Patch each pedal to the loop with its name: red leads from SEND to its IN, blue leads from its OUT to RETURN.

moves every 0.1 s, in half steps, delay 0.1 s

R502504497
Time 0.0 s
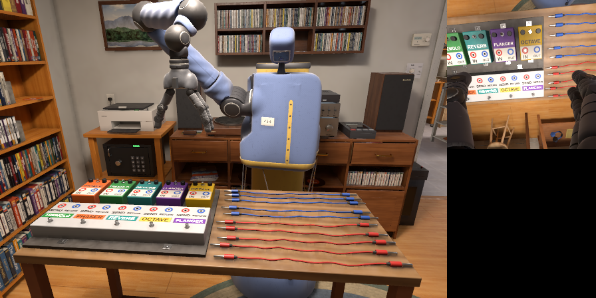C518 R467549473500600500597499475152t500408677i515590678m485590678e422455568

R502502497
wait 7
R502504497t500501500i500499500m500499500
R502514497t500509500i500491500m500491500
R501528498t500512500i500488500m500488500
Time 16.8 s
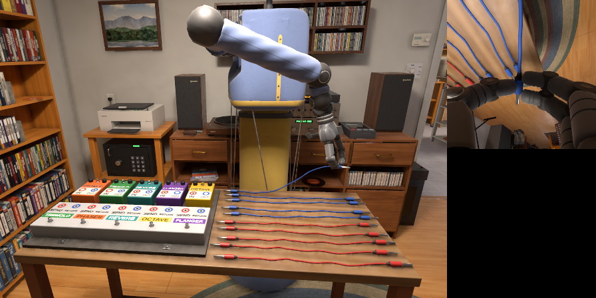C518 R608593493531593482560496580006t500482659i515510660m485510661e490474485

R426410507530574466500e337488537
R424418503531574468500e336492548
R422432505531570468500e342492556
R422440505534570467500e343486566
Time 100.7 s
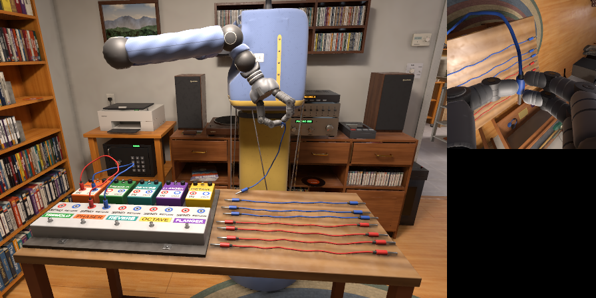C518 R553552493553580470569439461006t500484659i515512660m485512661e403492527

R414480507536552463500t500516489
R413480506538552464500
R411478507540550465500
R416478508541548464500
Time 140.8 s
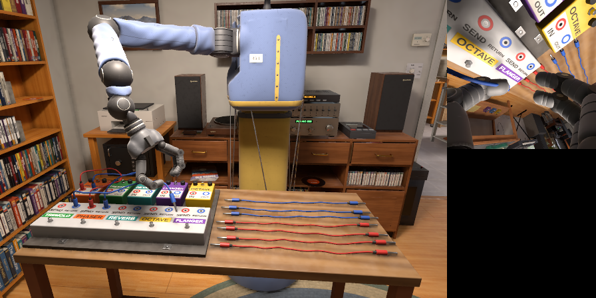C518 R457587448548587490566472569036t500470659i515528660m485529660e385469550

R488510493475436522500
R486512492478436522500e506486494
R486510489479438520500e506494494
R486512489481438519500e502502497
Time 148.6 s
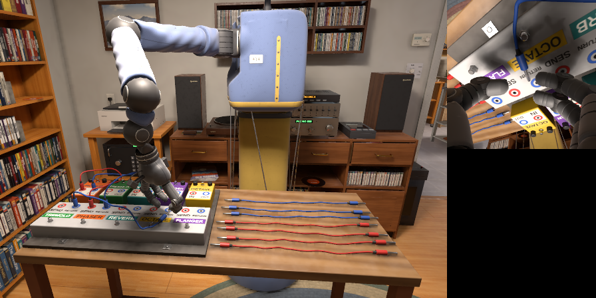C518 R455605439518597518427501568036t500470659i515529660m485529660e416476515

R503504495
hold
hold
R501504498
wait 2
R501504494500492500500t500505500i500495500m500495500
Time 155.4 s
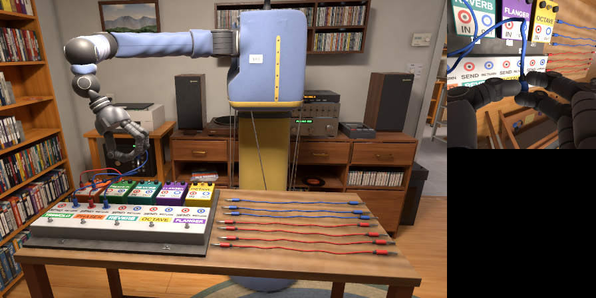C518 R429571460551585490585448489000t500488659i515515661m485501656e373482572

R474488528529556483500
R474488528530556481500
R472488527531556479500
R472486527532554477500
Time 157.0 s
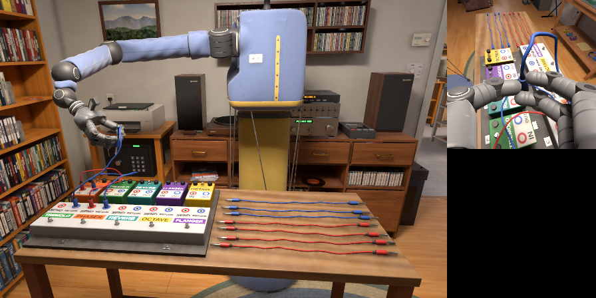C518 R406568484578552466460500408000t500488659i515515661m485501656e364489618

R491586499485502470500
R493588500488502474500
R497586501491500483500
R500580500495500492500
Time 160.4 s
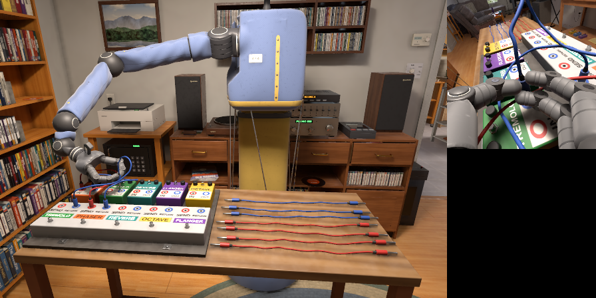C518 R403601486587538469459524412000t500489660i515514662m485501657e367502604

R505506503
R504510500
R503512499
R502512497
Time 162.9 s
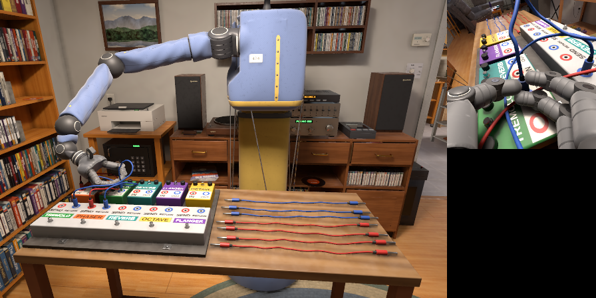C518 R403607486586541469458523412000t500489660i515514662m485500657e367504603

R493502500t500490499i500506498m500519503
R487500502492496498500t500490500i500506499m500518504
R482498503486494501500m500513502
R484492504481492505500t500498500m500508501
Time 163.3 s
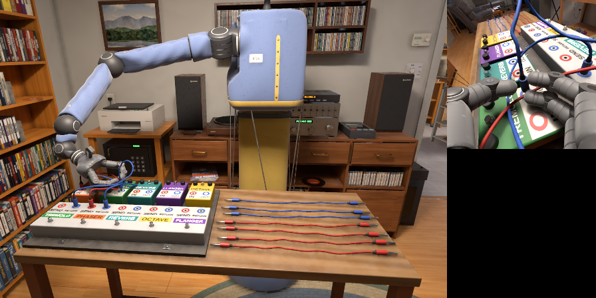C518 R402606486586540469459520411015t500481658i515518660m485517660e367503603

R495486501480490509500m500502500
R513480489482490510500t500501500m500497500
R527482479483492509500i500499500
R530492481490496505500m500497499e496492507
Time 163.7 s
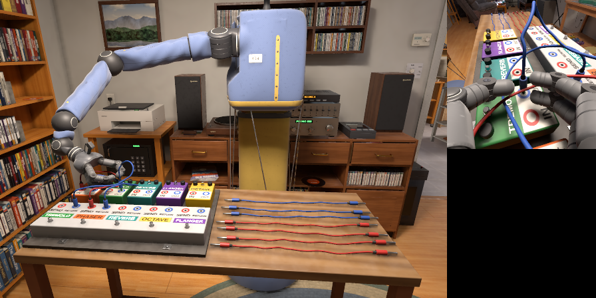C518 R400603487586542469464505407021t500478658i515520660m485523661e366500604

R523500488e498490508
R513506494m500499500e498498508
R509506496500500500500
hold
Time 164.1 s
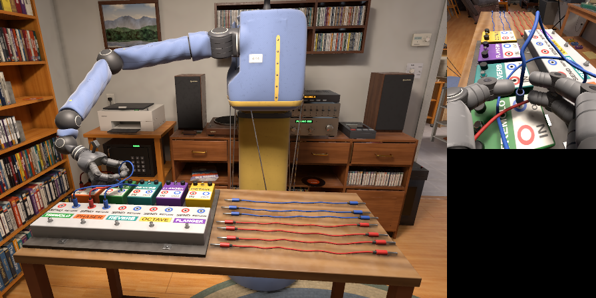C518 R405602484585542469466500406018t500479659i515519660m485520660e366499603

hold
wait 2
Rt500505500i500495500m500495500
hold
Ri500495500m500495500
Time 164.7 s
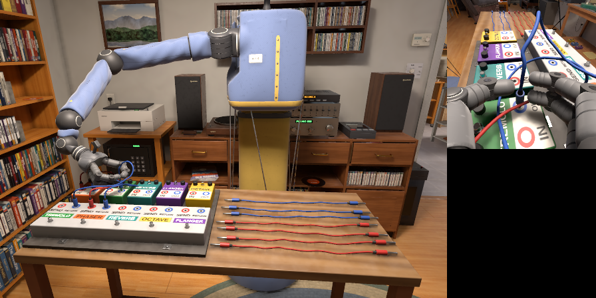C518 R405602484585542469466500406016t500480659i515518660m485519660e366499603

Rt500503500i500495500m500495500
Rt500503500i500495500m500495500
Rt500504500i500495500m500500499
Rt500499500i500495500m500500499
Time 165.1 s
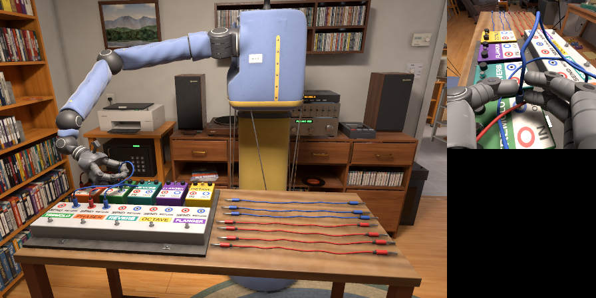C518 R405602484585542469466500406006t500485659i515512660m485514661e366499603

Ri500495500
Ri500495500
Ri500495500
Rt500505497i500497498m500497498
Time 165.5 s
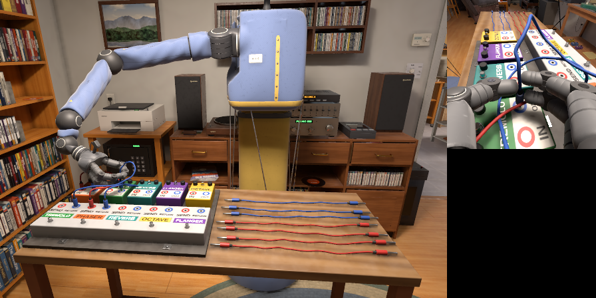C518 R405602484585542469466500406005t500484659i515507660m485515660e366499603

Rt500513493i500492494m500490495
Rt500519488i500487491m500485492
Rt500519487i500486490m500484491
Rt500518488i500487492m500483491
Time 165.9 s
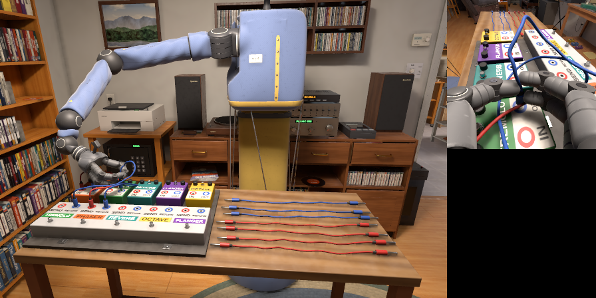C518 R405602484585542469466500406000t500488657i515503658m485514659e366499603

R504504498t500517489
R503506499
R503508499m500482491
R503514502
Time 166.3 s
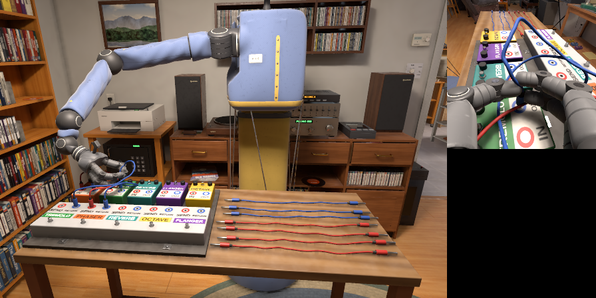C518 R405602484585542469466500406000t500490656i515501657m485514659e366499603

R505522503
R507526504
R507532504
R506534501
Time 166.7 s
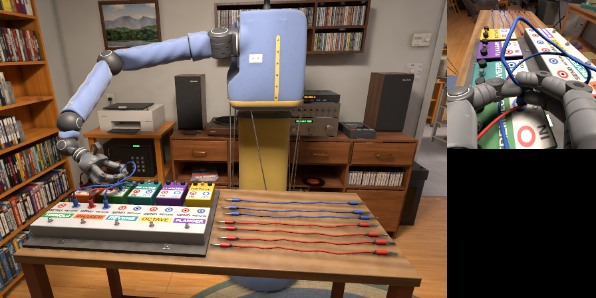C518 R405604484585542469466499406000t500490656i515500657m485515660e366500603

R506532501
R506530501
hold
R506526501
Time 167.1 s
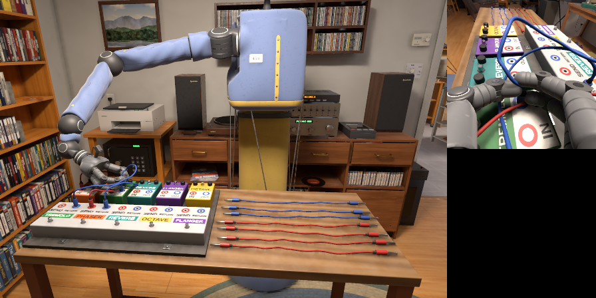C518 R406607484585543468466498406000t500490656i515499656m485515659e367502602

hold
hold
R506520501t500514492i500494496m500483492
R506514501t500503498i500505501m500492497
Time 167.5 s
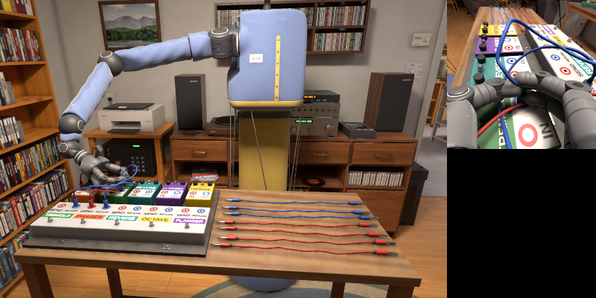C518 R406607484584543468466498406000t500490656i515499656m485515659e367501602

R506508501t500491502i500518504m500502500
R503504502t500487504i500522505m500506501
R495496504t500486504i500522505m500506501
R482486506t500493502i500513502m500505501
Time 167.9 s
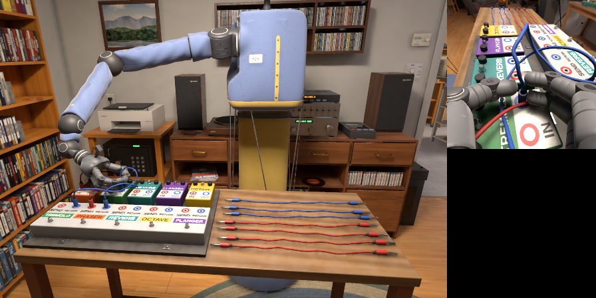C518 R406607485585543469466499406010t500483657i515513659m485518660e367501603

R474468508496498502500t500498499i500503500
R472448508492494505500t500501499m500501500
R478422505487488511500i500497500m500499500
R488400500479484515500i500498500
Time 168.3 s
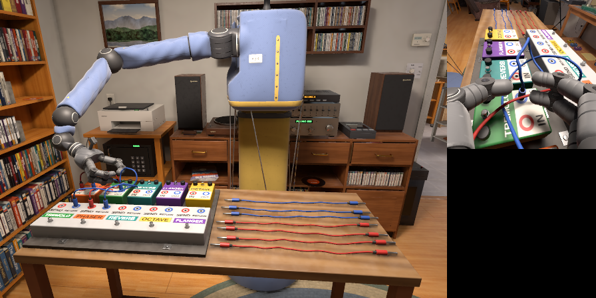C518 R400598487585544469468495405024t500477658i515523660m485523660e366497606

R494384499474480519500e491460534
R497376498474478519500e493466531
R502380497474476519500
R517394491474474519500
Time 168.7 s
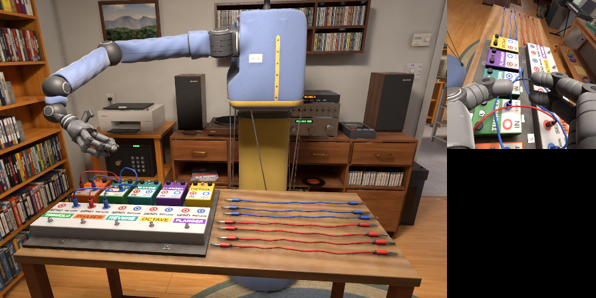C518 R398573487582550472483473405022t500477659i515522660m485522660e364489612

R546422481474474519500
R577454469474474519500
R607484457474472519500
R630502450471470520500
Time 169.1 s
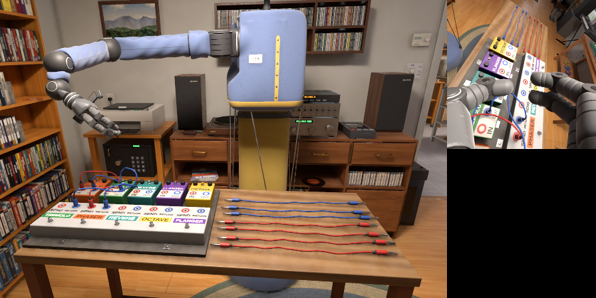C518 R409558483578557476506454411022t500477659i515522660m485522660e364484611

R643510446471468520500e505498456
R641510448471470520500e507496453
R644506447471468520500e514502443
R643510449473468518500e516500435
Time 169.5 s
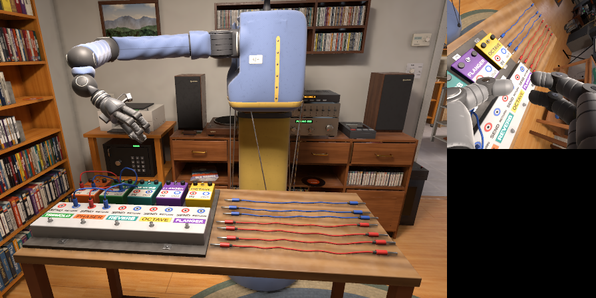C518 R438559472574565481533440427022t500477659i515522660m485522660e366484598

R643514449474468517500e518500427
R641508448474468517500e525496424
R641508448474466517500e531500414
R641510448474464517500e539496409
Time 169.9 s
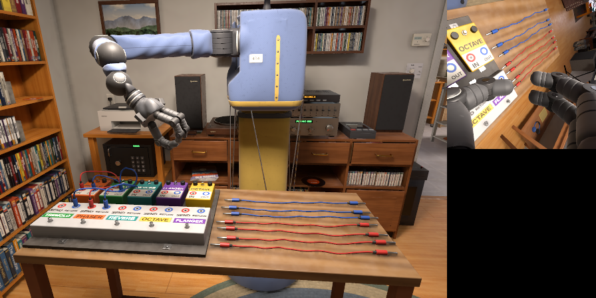C518 R469561461569571486558434451022t500477659i515522660m485522660e372484576

R641512448475464518500e548494405
R644512447476464516500e557488401
R641512448476464516500
R641514448475462515500
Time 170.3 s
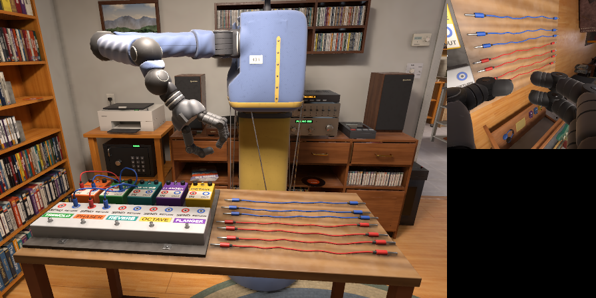C518 R499563450563577491575437482022t500477659i515522660m485522660e385483549

R640526449477462514500e578490402
R641524448478462513500e588482404
R636526449480464514500e595484412
R633526450481462512500
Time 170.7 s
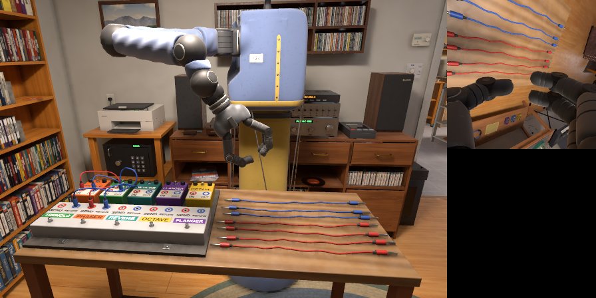C518 R528567439557582495582444514022t500477659i515522660m485522660e407480523

R631530453481462512500e603514427
R629524452482464510500e604532432
R626526454484464511500e611530441
R624524453485464510500e617502442
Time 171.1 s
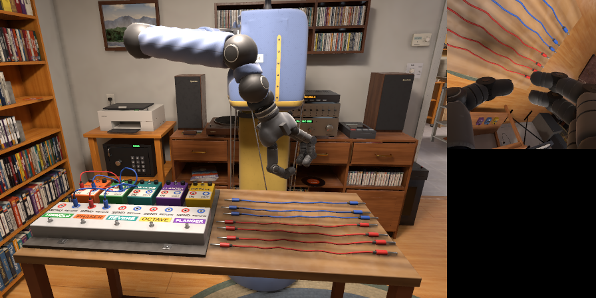C518 R556573429550586500578455544022t500477659i515522660m485522660e434482503

R621524454485464510500
R620526456485466510500e622500457
R617526456488466509500e627508467
R608534460488464509500
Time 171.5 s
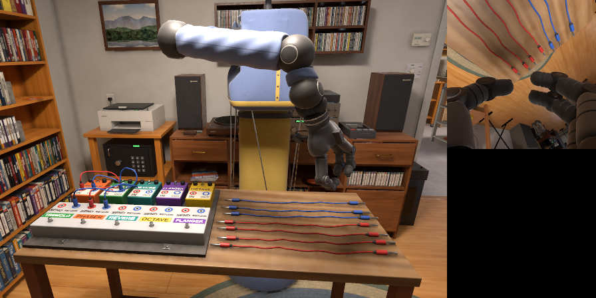C518 R582577419544590504565465568022t500477659i515522660m485522660e466483489

R601542461488464509500
R591560466489462507500
R574582470489460507500
R551602477489460507500
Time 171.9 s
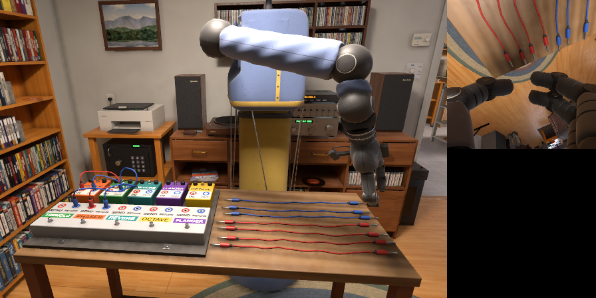C518 R602587412537592509544474586022t500477659i515522660m485522660e500483484

R531608484490466505500
R516610489490470505500
R508602491492472505500
R507590492495476504500
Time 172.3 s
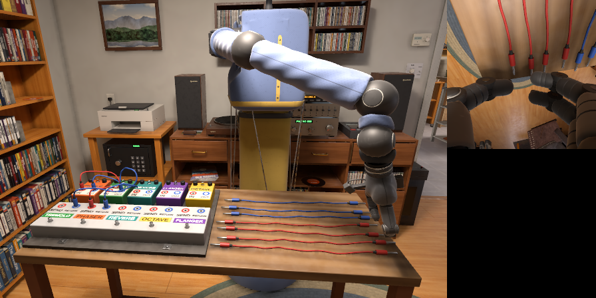C518 R608606410531594511523481595022t500477659i515522660m485522660e525492486

R505568491495484504500
R502546492496492502500
hold
hold
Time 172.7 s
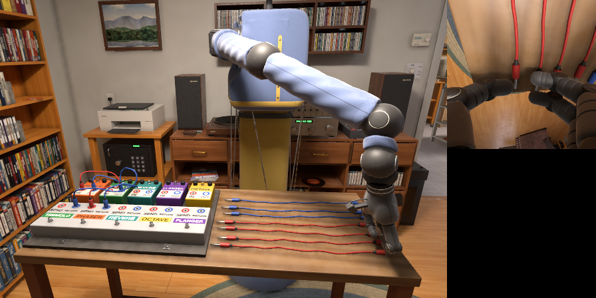C518 R609619409528595513510484598022t500477659i515522660m485522660e537501490

hold
hold
R503520495496500502500
R501532494492500502500
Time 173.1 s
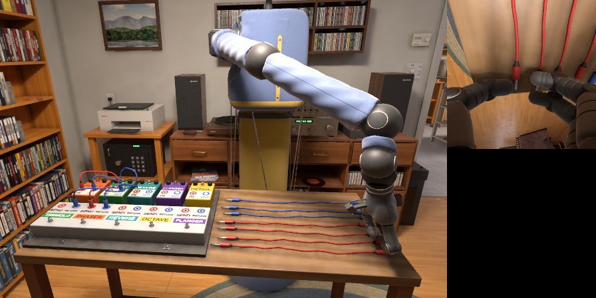C518 R609620409528595512510485598022t500477659i515522660m485522660e537501490

R502538492487500502500
R500536488486500501500
R500526481490500501500
R499518474
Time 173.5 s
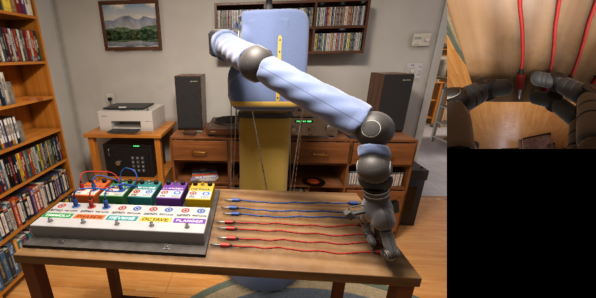C518 R609626408527596503510494599022t500477659i515522660m485522660e531503489

R502518478
R503522483
hold
R501510494
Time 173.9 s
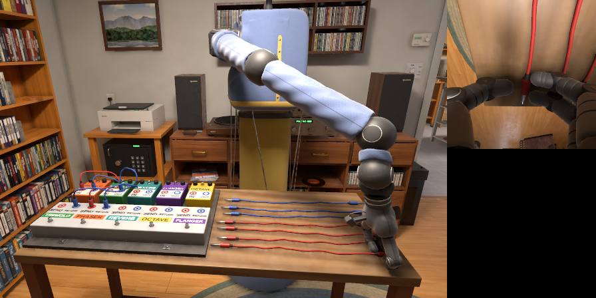C518 R609628405527596503510494599022t500477659i515521660m485522660e536506490

hold
hold
R501508494
Rt500504500i500496501m500496500
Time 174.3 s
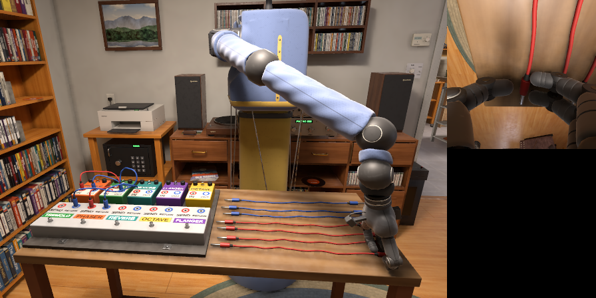C518 R608628404526596502510495599022t500477659i515521660m485522660e537506491

Rm500495500
Rt500504500i500495500m500495500
Rt500503500i500495500m500495500
Rt500503500i500495500m500495500
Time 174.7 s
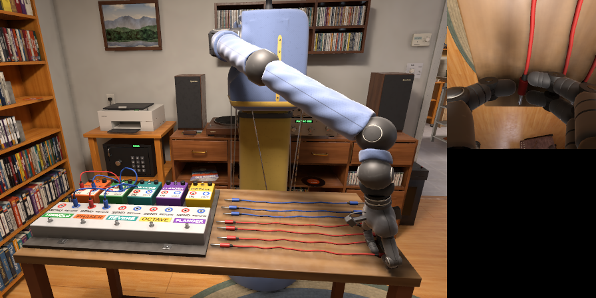C518 R608628404526596502510495599013t500481659i515517660m485517660e537506491

Rt500503500i500496501m500495500
Rt500504500i500496501m500495500
Rt500499500i500501501m500495500
Rt500502498i500499499m500497498
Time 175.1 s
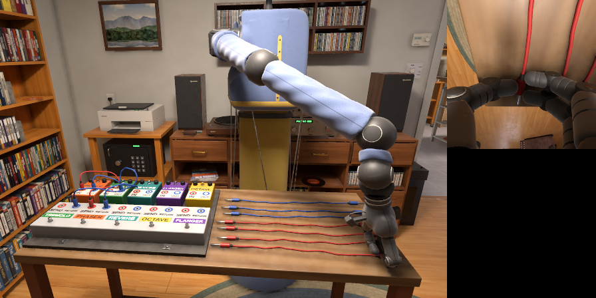C518 R608628404526596502511495599007t500484659i515513660m485512661e537506491

Rt500508495i500494497m500494496
Rt500514492i500490495m500490493
Rt500515491i500489494m500488492
R502504497t500515491m500486492
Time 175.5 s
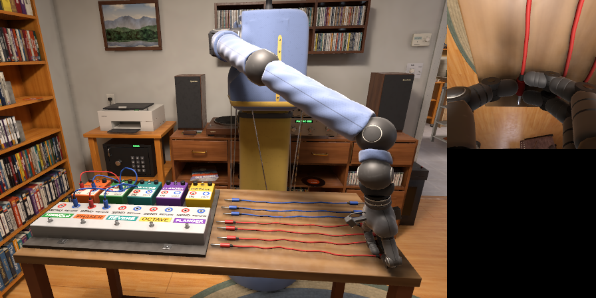C518 R608628404526596502511495599006t500484659i515512659m485513661e537506491

R502492497500502500500i500489495
R500474496500504500500t500512493i500492496m500488493
R492454498503510499500t500511494i500493497m500489494
R483438501504518498500i500493496
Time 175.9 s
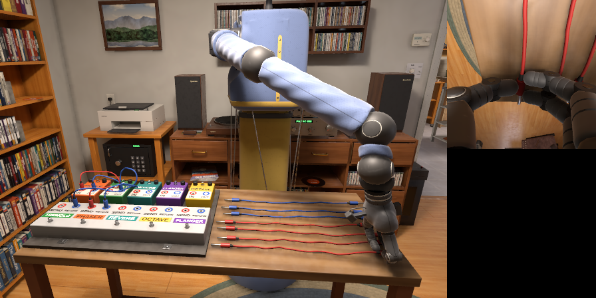C518 R608624404527596501513495599006t500484659i515512660m485513661e533503489

R471416501506526494500t500511493i500492496e378432470
R461402502509534494500t500513492i500491495m500487493e364430481
R449390504510542492500t500514491i500490494m500486492e352436483
R440386506513548489500t500515491i500489494
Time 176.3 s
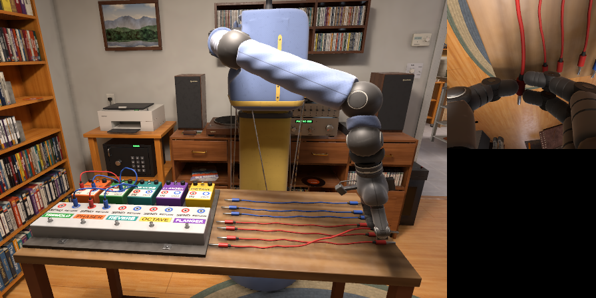C518 R601604406530595498534491594006t500484659i515512660m485513661e513491485

R430390507515554486500
R422398509518562485500
R415408509521566485500
R412416510523568481500e340498532
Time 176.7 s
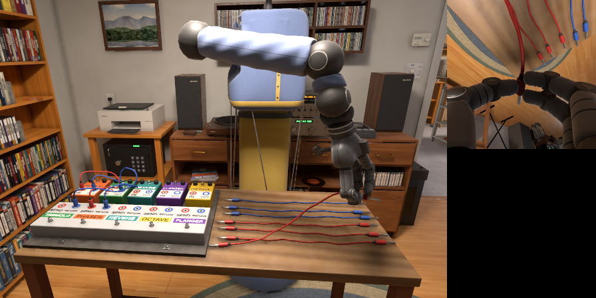C518 R585579408538592493568478570006t500484659i515512660m485513661e482484486

R406426513527570479500e340506544
R400432514531574476500
R398442513532576475500
R394456513535576472500
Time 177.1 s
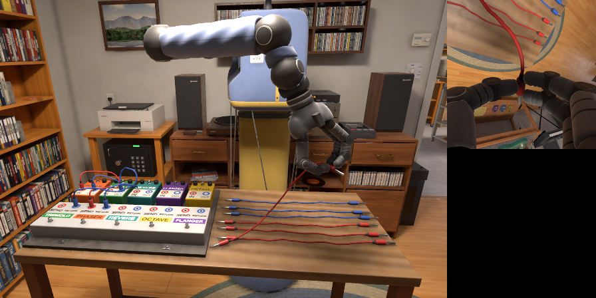C518 R565562412547587486588456521005t500484659i515512660m485513661e453485494

R391462514537576469500
R393466515539574470500e367542585
R393472515540570468500e378540585
R394474513541568467500e384538591
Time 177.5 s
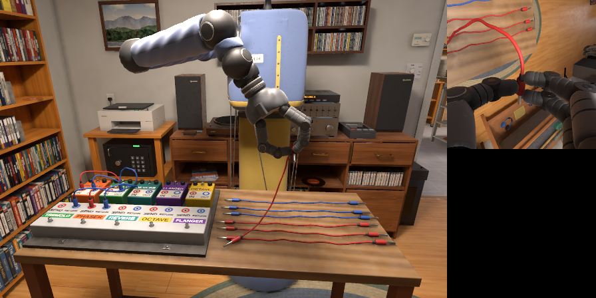C518 R542552416556580479570441460005t500484659i515512660m485513661e427494508

R398478513542566465500
R398476513544564466500
R403476514544558466500
R409474511541554467500
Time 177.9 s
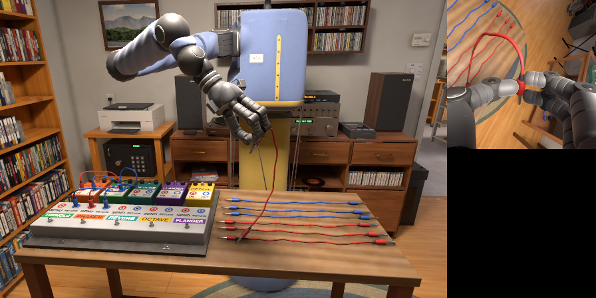C518 R519545420564572473525447419005t500484659i515512660m485513661e408502525

R415476509539550467500
R419476510537544469500e433514583
R427474509536538471500
R435474507533534473500
